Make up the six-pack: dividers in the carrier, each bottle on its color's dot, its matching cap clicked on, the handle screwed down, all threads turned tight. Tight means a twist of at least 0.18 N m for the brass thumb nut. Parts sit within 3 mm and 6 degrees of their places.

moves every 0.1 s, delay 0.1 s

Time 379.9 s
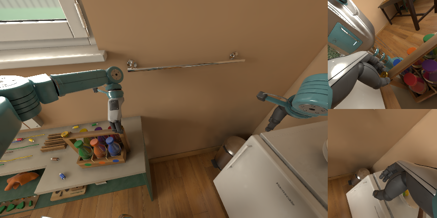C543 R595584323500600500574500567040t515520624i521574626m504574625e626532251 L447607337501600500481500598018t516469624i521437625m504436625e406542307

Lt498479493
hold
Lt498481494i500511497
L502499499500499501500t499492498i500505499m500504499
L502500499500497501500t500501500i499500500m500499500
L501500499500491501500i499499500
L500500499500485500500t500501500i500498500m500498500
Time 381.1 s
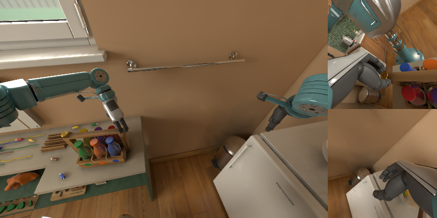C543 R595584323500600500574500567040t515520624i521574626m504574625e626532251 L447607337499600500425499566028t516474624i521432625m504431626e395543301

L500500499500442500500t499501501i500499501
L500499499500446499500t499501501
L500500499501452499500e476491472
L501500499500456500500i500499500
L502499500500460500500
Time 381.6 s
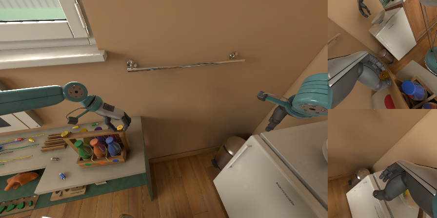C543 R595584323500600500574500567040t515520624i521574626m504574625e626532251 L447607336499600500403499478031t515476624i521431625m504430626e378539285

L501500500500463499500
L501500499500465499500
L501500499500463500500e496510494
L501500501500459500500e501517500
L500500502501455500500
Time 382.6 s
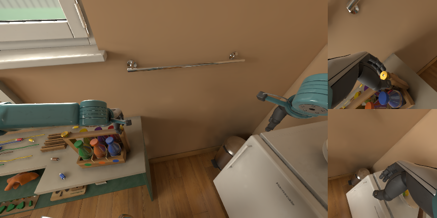C543 R595584323500600500574500567040t515520624i521574626m504574625e626532251 L448607337500600500525500403031t515476624i521430625m504430626e383547290

L500500501500456501500t500495500m500506500
L500500500500467501500t500495500i500505500e527503519
L500500500500478501500t501490497i500506498m500504498e517495513
L500500500499492501500t502477492i499514495m501509496
L500500500499503500500t503474490i499516494m501510495
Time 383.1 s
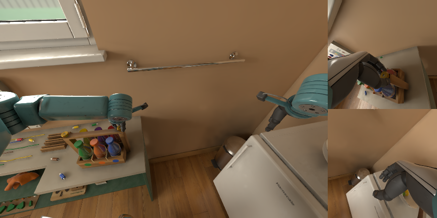C543 R595584323500600500574500567040t515520624i521574626m504574625e626532251 L448607337500600500576500435019t515470624i521436625m504436626e397550302

L499500499500515500500t501482494i499510497m501507497
L499500499500525500500t501484494m500507497
L500500499500537500500t500485495i499509497
L500500499500547500500t500483494i499511496
L499500499500553500500t500481493i500512496m501507497
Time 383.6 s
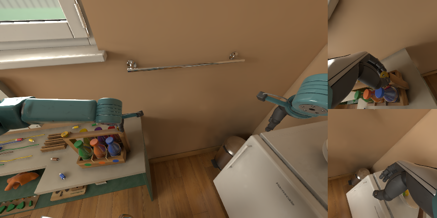C543 R595584323500600500574500567040t515520624i521574626m504574625e626532251 L448607337500600500544500410018t517469624i521437625m504436625e391547297

L499500499500554500500t500479492i500513495m501508497
L499500499500553500500
L499500499499551499500e478487473
L499500499499547499500t500478492
L499500499500542499500i499514495m500509496
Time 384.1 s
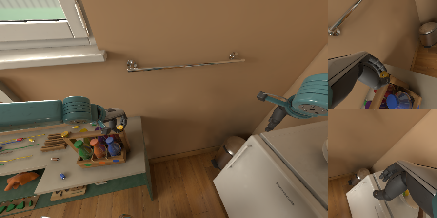C543 R595584323500600500574500567040t515520624i521574626m504574625e626532251 L448607336499600499455499411017t516468623i522437624m504436625e375542282

L499500500500539499500
L499500500500538500500
L499499500500538500500
L499499500500540500500e509500513
L499499501500543499500
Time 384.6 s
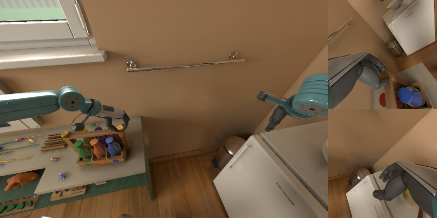C543 R595584323500600500574500567040t515520624i521574626m504574625e626532251 L448607336499600499408499460017t516468623i522437624m504436625e375540281

L499499501500546499500
L500499500500549500500e525504529
L500499500500552500500
L500499501500554500500t501479493i498513496
L500499501500554500500
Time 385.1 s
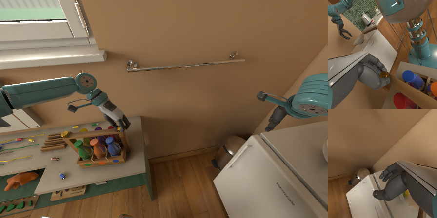C543 R595584323500600500574500567040t515520624i521574626m504574625e626532251 L447607336500600500410500543017t516469624i522437624m504436625e385542293

L500499500501554500500e541500530
L501499501501552500500t500480493i499512496m501508497
L501499501500542501500t500481493i500511496
L501499500500529501500t500482494i500510497
L501499500500515501500t499483494m501507497
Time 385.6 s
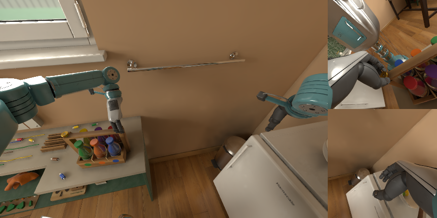C543 R595584323500600500574500567040t515520624i521574626m504574625e626532251 L447607337501600500472501596017t516469624i521437625m504436625e404543306

L501499499500506501500i499509497
Lt499484495
Lm500506498
Lt500482494i499510497m500507498
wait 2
L501499500501498500500t500491497i500505498m500503498
L501500500501495500500t499500500i501500500m500500499
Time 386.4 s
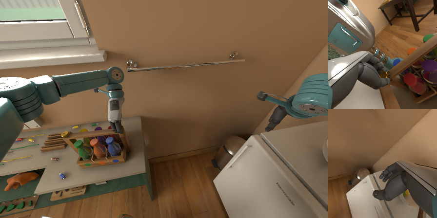C543 R595584323500600500574500567040t515520624i521574626m504574625e626532251 L447607337500600499481501598018t516470624i521437625m504437625e407543307

L501500499501489500500t500501500i500499500m500499500
L501500499500482500500t500502500i500499500m500499500e489498495
L501501500500470500500t500501500i499498500m500498500
L500501500500458500500t500502500i500497500m500497500
L499501500500449500500t500503500i500496500m500496500e462499476
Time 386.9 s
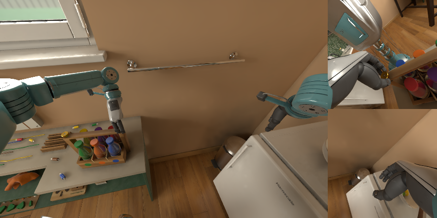C543 R595584323500600500574500567040t515520624i521574626m504574625e626532251 L448607337500600500456500590023t516473624i521435625m504435625e401543305

L499500500500445500500i500498500
L500500499500442500500m500498500
L500500499500442500500
L500500499500447500500i500499500e470491468
L500500500501452500500t500501500
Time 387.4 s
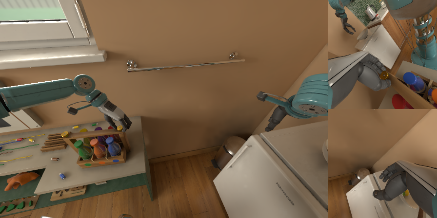C543 R595584323500600500574500567040t515520624i521574626m504574625e626532251 L448607337499600500401499514030t515475624i521432625m504431625e382542290

L500500500501456499500
L501500499500460499500
L501500499500463499500
L501500499500463500500
L500500500500460500500e499511497
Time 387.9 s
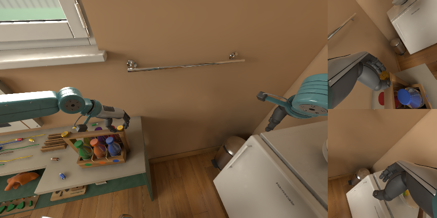C543 R595584323500600500574500567040t515520624i521574626m504574625e626532251 L448607336499600500419499442031t515476624i521431625m504431625e374539280

L500500501500458500500
L500500502501453500500
L501499502501447500500e519509525
L501499502501443500500
L501499502501442500500
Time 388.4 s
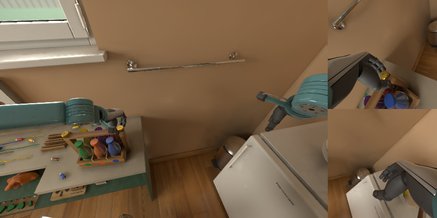C543 R595584323500600500574500567040t515520624i521574626m504574625e626532252 L448607336500600499485499401031t515476624i521431625m504431625e378544284

L500500501501445500500t500496500i500504500m500505500e540512536
L500500500500451501500
L500500500500461501500t500496500i500504500m500505500
L500501500499472501500t500496500i500504500m500505500e522504515
L499501500499485501500i500499500m500505500
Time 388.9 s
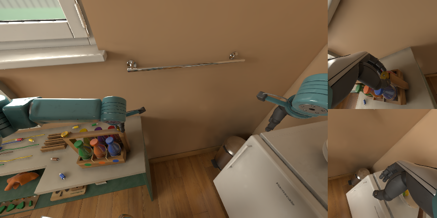C543 R595584323500600500574500567040t515520624i521574626m504574625e626532251 L448607337500600500568500426023t515473624i521434625m504435625e395550300

L500500500500496501500t500499500i500501500m500501500e504493504
L500500499500505500500t501494498i500503499m500501499e498491500
L500500499500512500500t501489497i500507498m500502498
L500501500500520500500t501491497i500505498
L500500500500528500500t500491498i499507498m501504498
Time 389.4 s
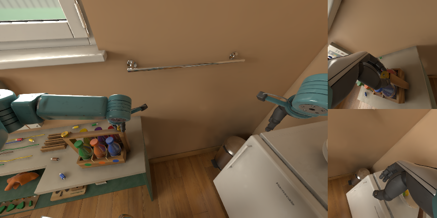C543 R595584323500600500574500567040t515520624i521574626m504574625e626532251 L448607337500600500571500430020t516471624i521435625m504437625e396547301

L500500500500534500500
L500500500500536500500
L500500500500535500500
L500500500500535499500
L500500500500533499500t500493498i500505499m500502499
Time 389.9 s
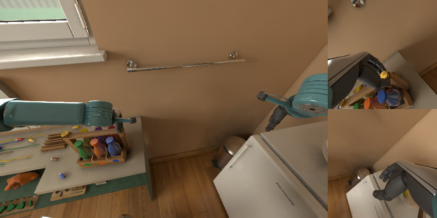C543 R595584323500600500574500567040t515520624i521574626m504574625e626532251 L448607337499600500522500402020t516471624i521435625m504437625e384545292

L500500500500529500500
L500500500500523500500
L500499500500519500500m500502500
L500499500500513500500
Lt498492498i500507498
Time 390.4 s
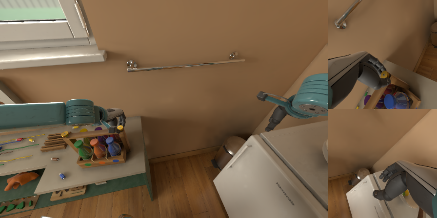C543 R595584323500600500574500567040t515520624i521574626m504574625e626532251 L448607337500600500475500403020t517471624i521435625m504438625e376543283

L501500500t498491498m500502499
Lt498490498i500508498m500503499
hold
Lt499492498i500506499m500502499
L501500499500499500500t500498499i500502499m500500499
L500500500500497500500t500501500i500499500m500499500
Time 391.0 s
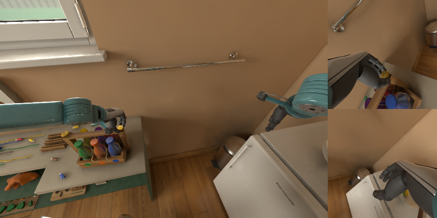C543 R595584323500600500574500567040t515520624i521574626m504574625e626532251 L448607337500600500470500404019t516470624i521435625m504438625e376542282

L499501500500492500500t500501500i500499500m500499500
L499501500500486500500t500502500i500498500m500498500
L499501500499477500500t500502500i500497500m500497500e511502514
L500501500499468500500t500503500i500497500m500497500
L500500500500461500500m500495500
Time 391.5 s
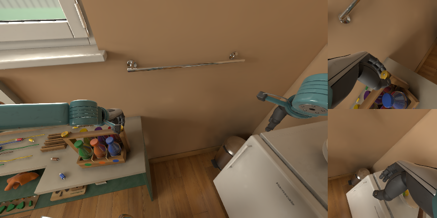C543 R595584323500600500574500567040t515520624i521574626m504574625e626532251 L447607337500600499496499400025t516473624i521432625m504435625e378543285

L500500500501457500500t499497500i500503500m500502500
L500500500500460501500t499495500i500505500m500504500e530507527
L501500499500466501500
L501500499500475501500t500501500i500505500m501500500
L500501498500483500500i500505500m500502499
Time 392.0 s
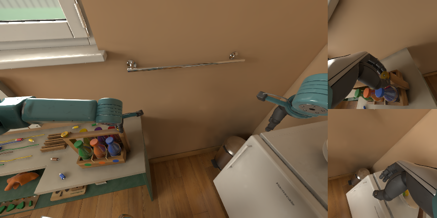C543 R595584323500600500574500567040t515520624i521574626m504574625e626532251 L448607337500600501559500419025t514472625i521435625m504431627e391547297

L499501498t501498500i500501500
L499501498499499500500t502485496i500508497m499509497
L499501498499503500500t503473491i500515494m500513495
L499501498499505500500t504466486i499520492m500517494
L499501498499510500500
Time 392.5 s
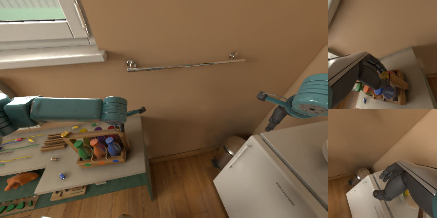C543 R595584323500600500574500567040t515520624i521574626m504574625e626532251 L448607337500600501565500424023t514471624i522438625m505430627e394549299

L499500498499516500500
L499500499499521500500i499520492
L498500499500524500500m500514494
L499500499500525500500e482491485
L499500499499525500500t500468487i501521491m500509496
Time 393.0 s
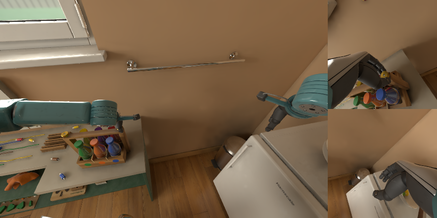C543 R595584323500600500574500567040t515520624i521574626m504574625e626532251 L448607337500600500537501407017t518470624i519436625m504439624e388547295

L499500500499525500500
L499500500500525499500t498470488i500523491
L499500501500525499500
L500500501500525500500
L500500501500522500500
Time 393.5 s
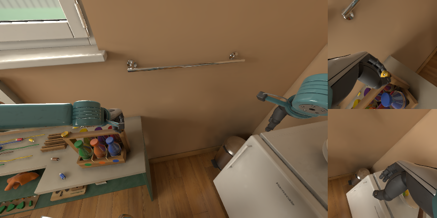C543 R595584323500600500574500567040t515520624i521574626m504574625e626532251 L447607337500600500495500400017t519469624i521436625m504440624e379544287

L500500501500518500500
L500500501500511500500t496470487
hold
Lt494470487i500524490
hold
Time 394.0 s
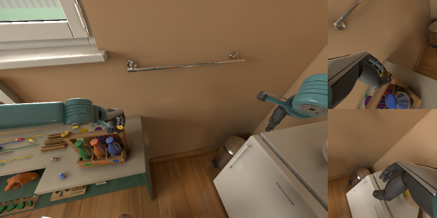C543 R595584323500600500574500567040t515520624i521574626m504574625e626532251 L447607337500600500475500403016t520469624i520435625m504440623e376543283

hold
Lt496484495i499512496m500502499
L499500501t501500500i499499500m500501500
Lt501501500i498498500m501500500
Lt501501500i499498500m501499500
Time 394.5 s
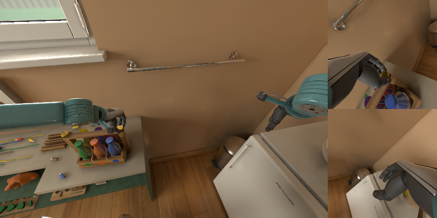C543 R595584323500600500574500567040t515520624i521574626m504574625e626532251 L447607337500600500474500403019t520470624i522435625m503440624e376543283

Lt500501500i499498500m500498500
Lt500502500i499498500m500497500
Lt497506500i500495500m500492501
Lt495507500i500497500m500492501
Lt496504500
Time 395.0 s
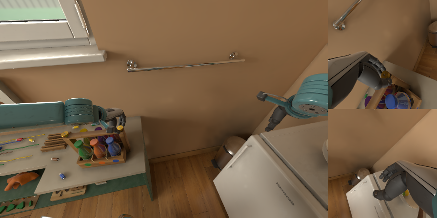C543 R595584323500600500574500567040t515520624i521574626m504574625e626532251 L447607337500600500474500403029t519475624i520430625m504434624e376543282

hold
Lt499499500
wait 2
L500500500500498500500t499499500i501501500
L500500500500495500500
L500500499500491500500
L500500499500485500500
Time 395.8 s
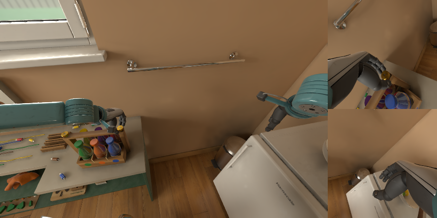C543 R595584323500600500574500567040t515520624i521574626m504574625e626532251 L447607337500600500477500403032t515477624i521430625m504430625e376543283

L501500499500475500500e512502516
L501500499500466500500t500497500i500503500m500502500
L501500500500463500500t500495500i500505500m500504500
L500501500500464500500t500495500i500505500
L500500500500472500500t500495500i500505500m500504500e522505519
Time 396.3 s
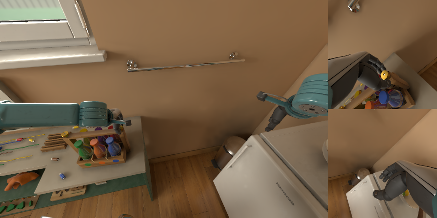C543 R595584323500600500574500567040t515520624i521574626m504574625e626532251 L447607336500600500524500403027t515474624i522433625m504431625e384545291

L500500499500482501500t500501500i499500500m500504501
L500500499500492501500t500501500m500504501
L499500499500499500500m500505500
L500501500500503500500m500506500
L500501500500505500500m500506500
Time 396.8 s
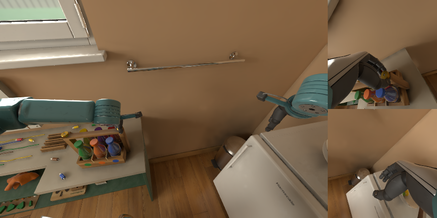C543 R595584323500600500574500567040t515520624i521574626m504574625e626532251 L447607336500600500550500413023t515473625i521433626m504438626e390547297

L500500500500510500500t501498500i500502500m500501500
L500501499500516500500t501485496i500510497m500503498
L500501500500521500500t502473491i500517494m501507496
L500500500500523500500t503466486i499522492m501510495
L500500501500523500500i499521492
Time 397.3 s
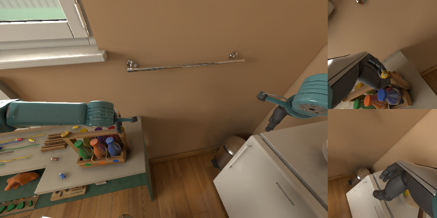C543 R595584323500600500574500567040t515520624i521574626m504574625e626532251 L447607336500600500531500405018t516471624i521435625m504441625e385546293

L501500501500523499500i499523492m500509496
L502499501500524499500i499523491e486491485
L502499501500524499500t502470487m501506497
L502499501500521500500
L503499501500517500500
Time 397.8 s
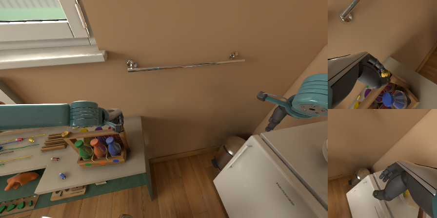C543 R595584323500600500574500567040t515520624i521574626m504574625e626532251 L447607336500600500490500401013t519468624i519435625m504446623e378543285

L503499501500510500500t497470487i502524490
hold
Lt494470487m500504498
L504499500500501499500
hold
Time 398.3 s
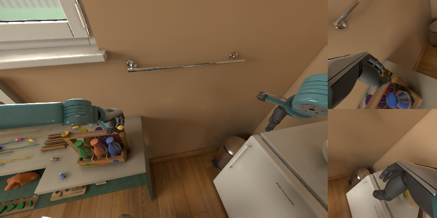C543 R595584323500600500574500567040t515520624i521574626m504574625e626532251 L447607337499600500475500403013t521468624i520435625m504446623e376542282

Lt493470487i500524491m501502499
Lt496484495i501513496m500501499
Lt501500500i501500500m500501500
Lt501501500i500499500m500499500
Lt500501500i500499500m500498500
Lt500501500i500498500m500497500
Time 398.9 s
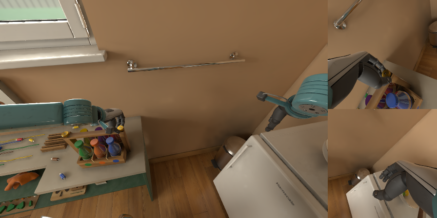C543 R595584323500600500574500567040t515520624i521574626m504574625e626532251 L447607337500600500474500403016t521471624i520433626m504446624e376542282

Lt500502500i500497500m500498500
Lt498507500i500493500m500487500
Lt496507500i501495500m501484501
Lt496504500i501499500m501485501
Li501502500m500495501
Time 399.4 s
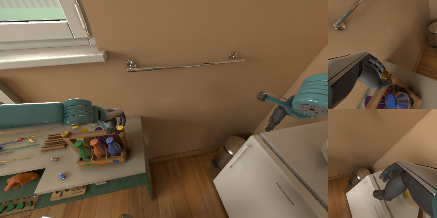C543 R595584323500600500574500567040t515520624i521574626m504574625e626532251 L447607337500600500474501404032t519477624i520427626m504433624e376542282

Lt498499500m500501500
Lm500503500
hold
hold
L500491500
L500481500t500503500i500497500m500497500
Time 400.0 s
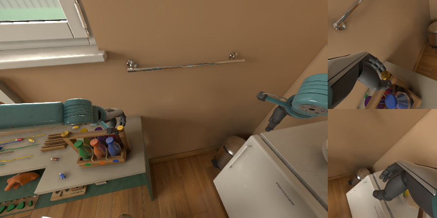C543 R595584323500600500574500567040t515520624i521574626m504574625e626532251 L447607337500600500474500403033t515477624i521429625m504429625e376542282

L500471500500498500500t500506500i500494500m500494500
L500465500499496500500
L500464501499494500500
L500466500500493500500
L501472500500494501500
